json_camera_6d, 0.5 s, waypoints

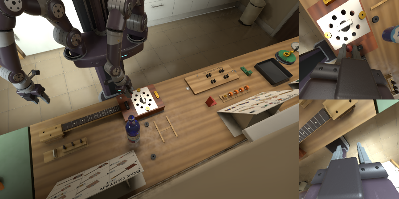R -571 7 836, -5 50 86, -100 3 -7, 48. L -120 -31 952, 28 54 79, -25 84 -48, 21. Base. Camera 948, 5 -50 -86
{"right": {"position": [-0.571, 0.007, 0.836], "rotation": [0.065, 0.864, -0.499, -0.997, 0.032, -0.074], "gripper": 0.048}, "left": {"position": [-0.120, -0.031, 0.952], "rotation": [0.927, 0.064, -0.370, -0.251, 0.838, -0.484], "gripper": 0.021}, "base": [0.000, 0.000, 0.000]}

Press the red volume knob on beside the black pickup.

{"right": {"position": [-0.570, 0.007, 0.836], "rotation": [0.059, 0.864, -0.499, -0.997, 0.029, -0.068], "gripper": 0.048}, "left": {"position": [-0.186, -0.042, 0.992], "rotation": [0.948, -0.061, -0.313, -0.107, 0.863, -0.494], "gripper": 0.000}, "base": [0.000, 0.000, 0.000]}
